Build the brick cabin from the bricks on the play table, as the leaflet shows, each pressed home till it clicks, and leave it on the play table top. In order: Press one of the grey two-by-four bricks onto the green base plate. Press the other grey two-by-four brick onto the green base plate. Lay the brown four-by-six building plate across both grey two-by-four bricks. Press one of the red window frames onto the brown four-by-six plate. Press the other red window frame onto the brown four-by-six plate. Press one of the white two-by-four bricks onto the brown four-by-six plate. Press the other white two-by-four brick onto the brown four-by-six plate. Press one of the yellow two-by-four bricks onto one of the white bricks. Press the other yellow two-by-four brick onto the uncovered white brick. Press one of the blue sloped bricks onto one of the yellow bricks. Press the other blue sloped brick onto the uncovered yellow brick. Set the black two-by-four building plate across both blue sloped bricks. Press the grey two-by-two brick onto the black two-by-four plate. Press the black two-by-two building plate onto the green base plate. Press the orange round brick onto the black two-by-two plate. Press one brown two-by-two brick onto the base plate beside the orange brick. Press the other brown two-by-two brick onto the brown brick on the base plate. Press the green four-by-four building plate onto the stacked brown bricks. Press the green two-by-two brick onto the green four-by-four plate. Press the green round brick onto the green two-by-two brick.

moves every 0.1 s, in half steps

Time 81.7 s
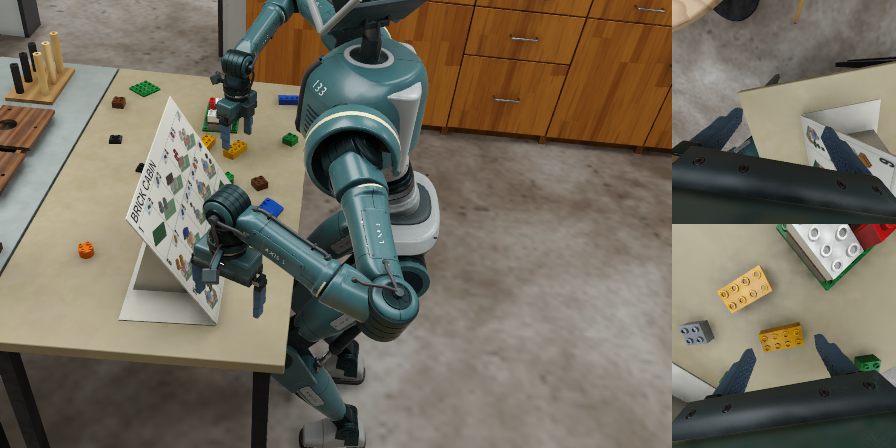C541 R460754623500600500552500585082e493677687 L473731458500600500410500543110e539699430

hold
hold
hold
R498506499500500500497
R497514498500500500492
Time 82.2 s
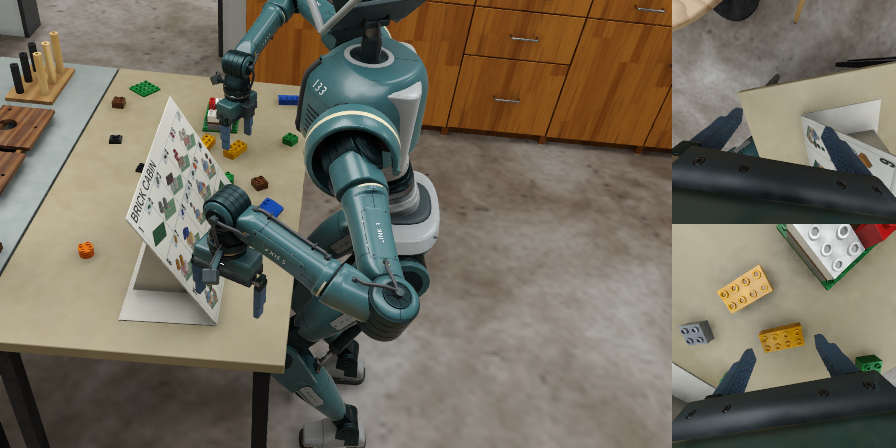C541 R459754623500600500552500585080e493677687 L473731458500600500410500543110e539699430

R497524498
R496530500
R497526501
R498518499500502500496
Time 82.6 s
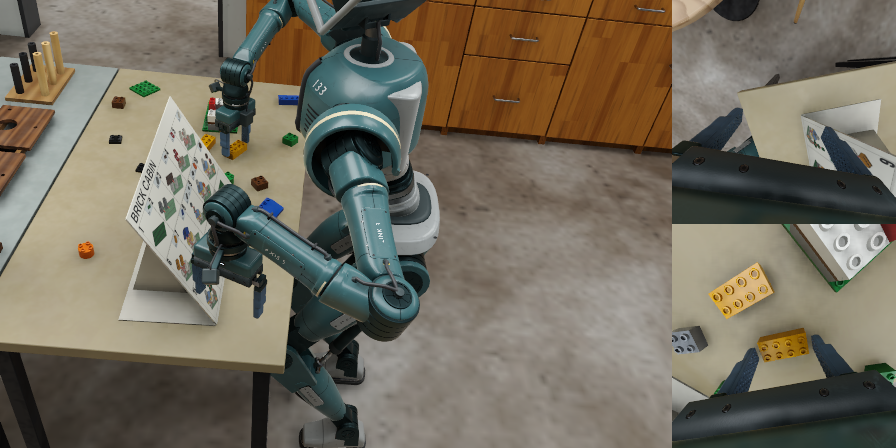C541 R459760623500600500552500585074e491679686 L473731458500600500410500543110e539699430

R500510500
R500506500500500500485
hold
R500502500
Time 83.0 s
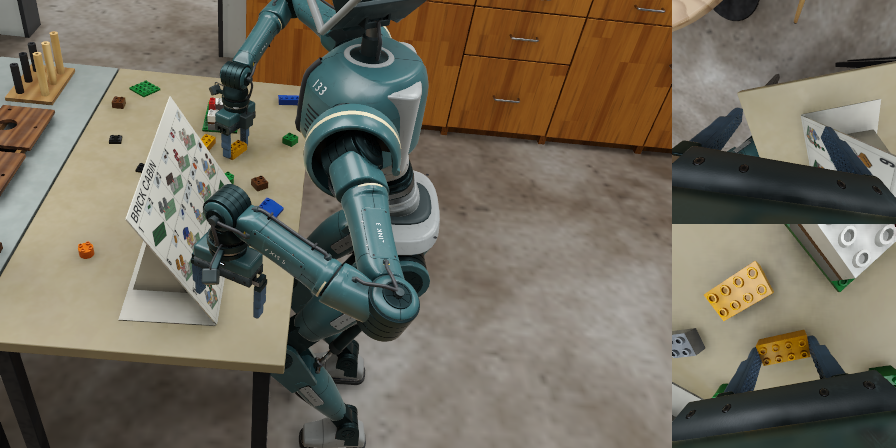C541 R459761623500600500553500585063e490680685 L473731458500600500410500543110e539698430

hold
hold
R499488502500504500490
R499470506500510500500
R493444524502522501500
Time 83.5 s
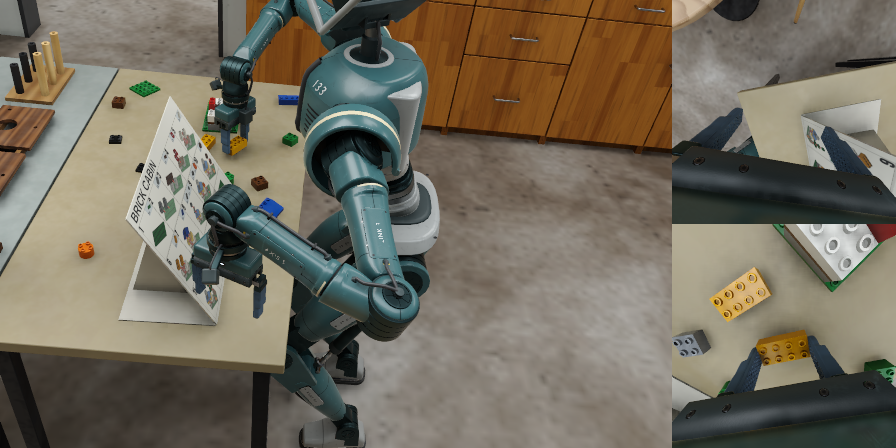C541 R458757624500600500557500582063e492679686 L473731458500600500410500543110e539699430

R486426543503534499500
R478424568501548498500
R471432592500560500500
R468444604500566500500
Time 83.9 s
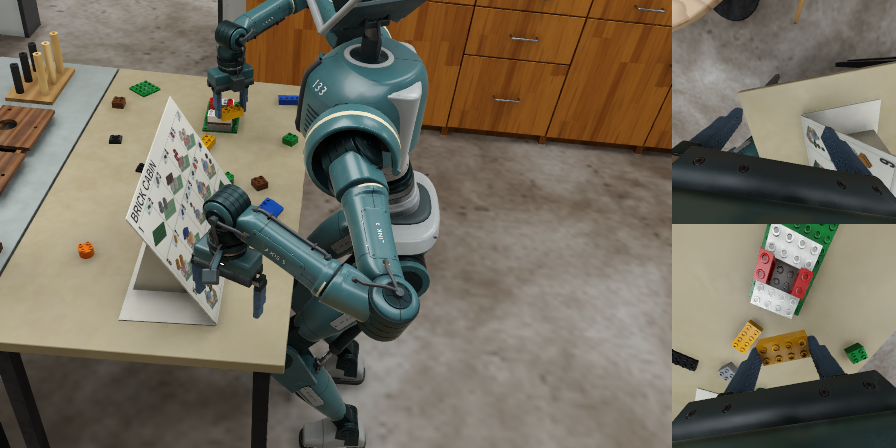C541 R453741641500600500585500553063e505676692 L473731458500600500410500543110e539699430

R467452606500566500500
R467464603501560498500
R471480597503552499500
R477514575502542501500
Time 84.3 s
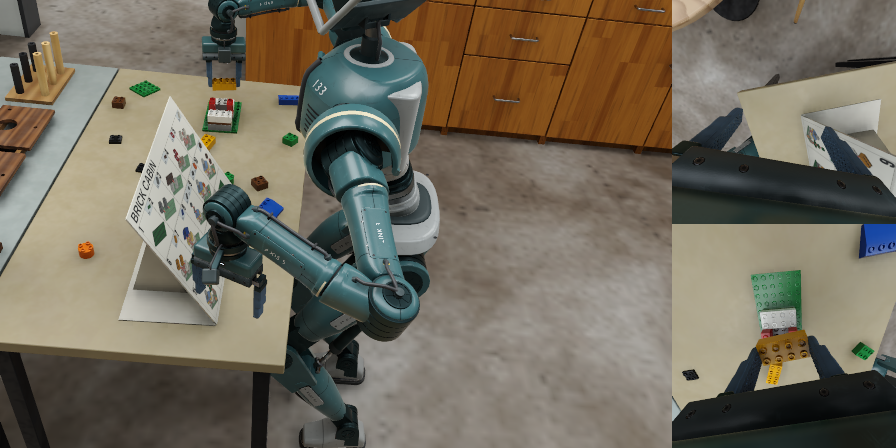C541 R447735662500600500599500513063e514677694 L473731458500600500410500543110e539699430

R485544549502530501500
R492550525500518500500
R496540507
R500522500500502500500
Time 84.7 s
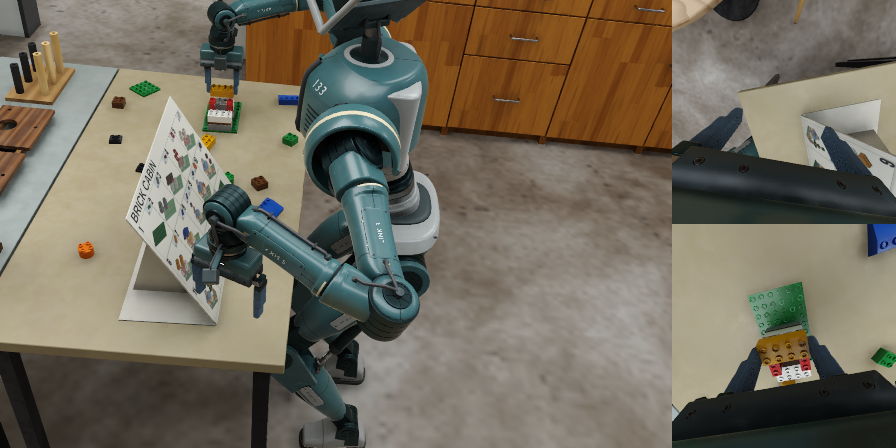C541 R446744667500600500600500501063e515678694 L473731458500600500410500543110e539699430

R501506498
hold
hold
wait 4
R500504496
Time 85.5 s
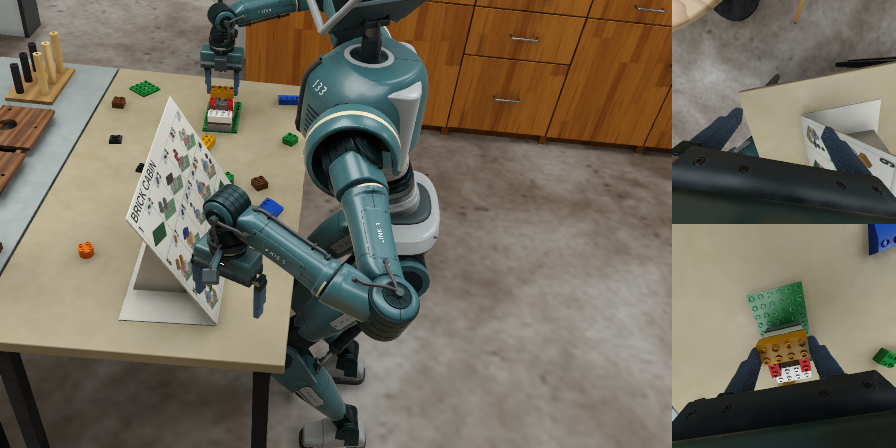C541 R446744667500600500600500501063e515678694 L473731458500600500410500543110e539699430

R499508490
R501510491
R502508497
R500508500
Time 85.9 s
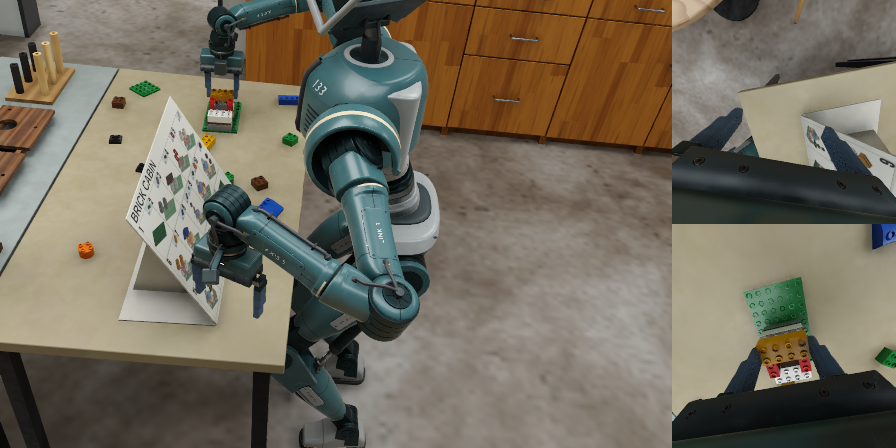C541 R446746665500600500600500501063e514679694 L473731458500600500410500543110e539698430

R500512500e498494499 Le501500498
R500516500
R500518500
R500524500
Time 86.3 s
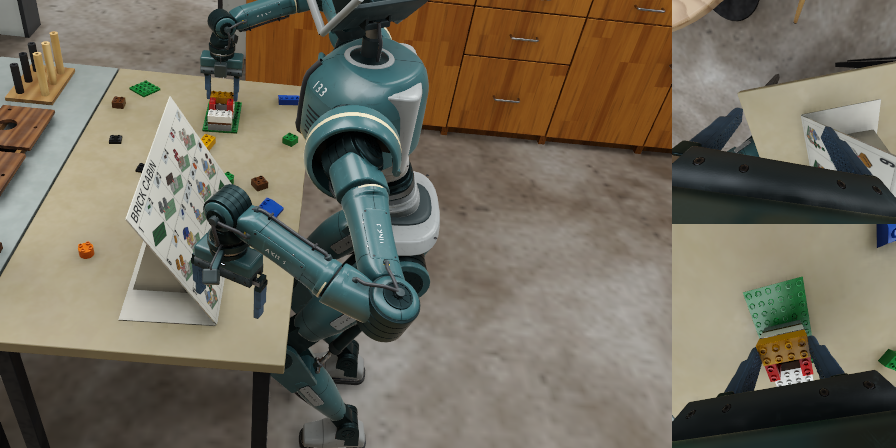C541 R446748665500600500600500501063e513678694 L473731458500600500410500543110e539698429

R500530500
hold
hold
hold
R502514501
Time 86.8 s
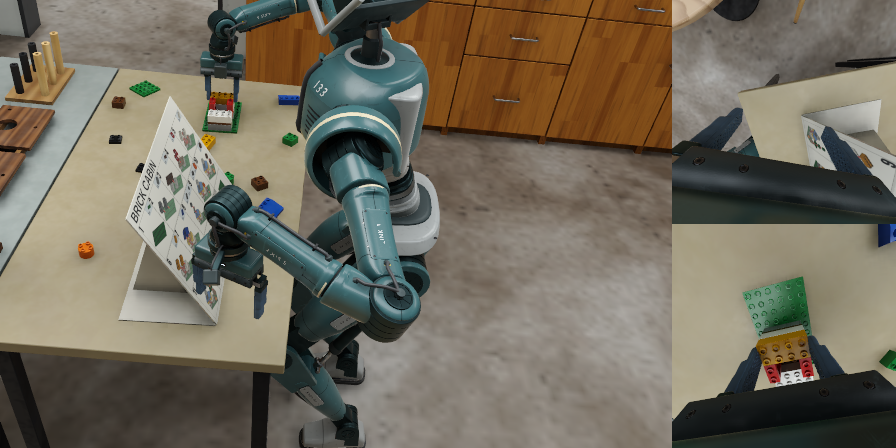C541 R446748665500600500600500501063e513678694 L474731458500600500410500543110e539698429

R502504501500500500510
R500500500500500500508
R500500500
hold
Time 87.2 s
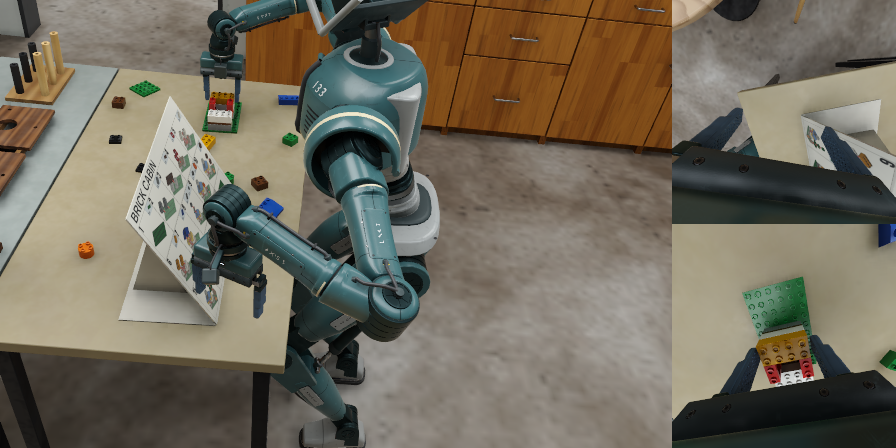C541 R446749665500600500600500501071e513678694 L473731458500600500410500543110e539699429

hold
hold
R500486500500496500500
R499470495500490500503
R496450479500476500500
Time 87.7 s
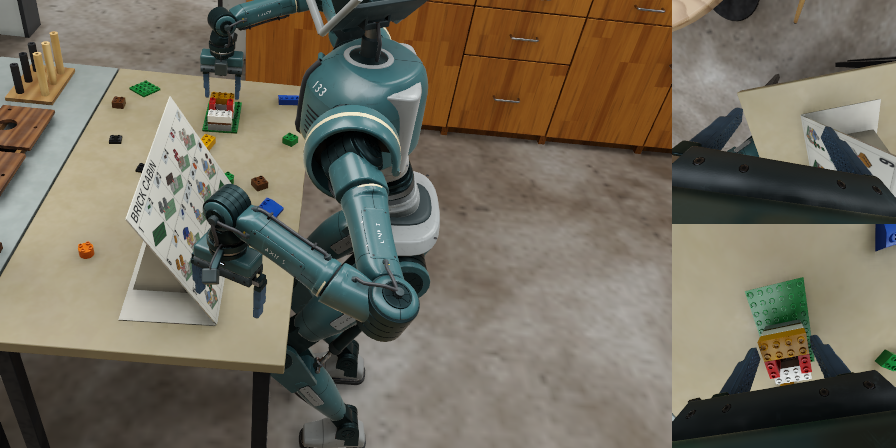C541 R446745665500600500600500504073e514678694 L473731458500600500410500543110e539698429

R494442459500460500500
R490456434500442500500
R485476415500430500504
R484496409501426498500e433478476
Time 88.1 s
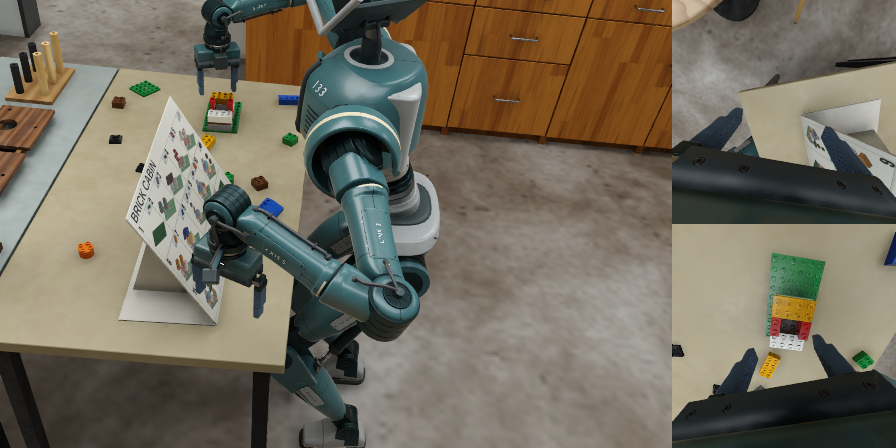C541 R443736651500600500590500544078e506675692 L473731458500600500410500543110e539698429

R486508410500426500500
R487522411499426502500
R489540417500428500504
R489558436500438500500
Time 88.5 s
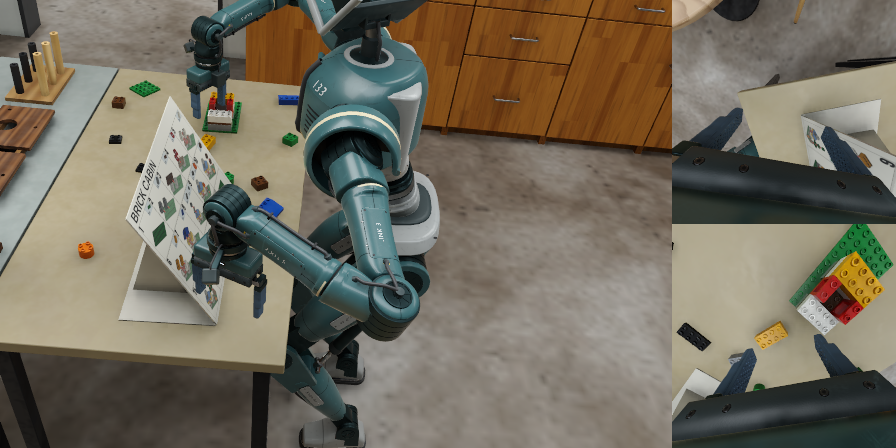C541 R440741632500600501552499585082e491673685 L473731458500600500410500543110e539698429

R492570458497452501500
R497562482497472501500e479516488
R500544496500488500500
R500518500
